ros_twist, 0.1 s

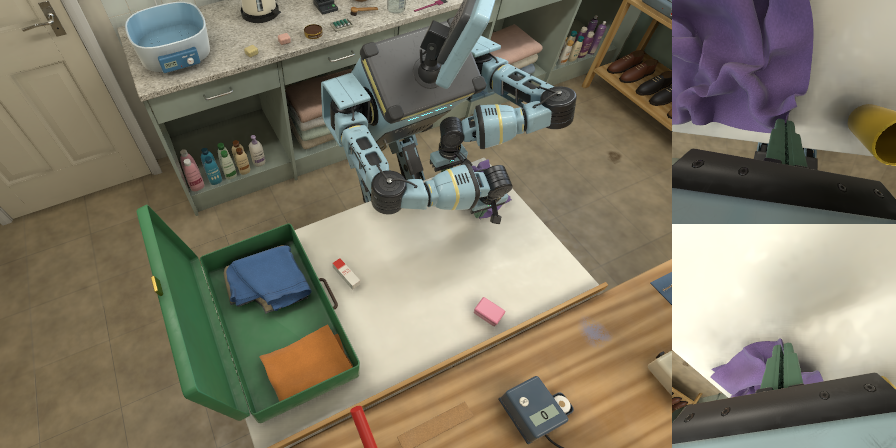R 480 29 37, -17 9 -98, -15 -99 -7, 3. L 303 18 36, 5 6 -100, -13 -99 -6, 2. Base. Camera 1108 -740 1240, -54 23 -81, 43 90 -3

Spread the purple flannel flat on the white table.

right_twist: {linear: {x: 0.034, y: 0.003, z: 0.100}, angular: {x: 0.13, y: -0.10, z: 0.14}}
right_gripper: {position: 0.006}
left_twist: {linear: {x: 0.017, y: 0.011, z: 0.108}, angular: {x: 0.06, y: -0.03, z: 0.10}}
left_gripper: {position: 0.000}
cmd_vel: {linear: {x: 0.000, y: 0.000}, angular: {z: 0.00}}
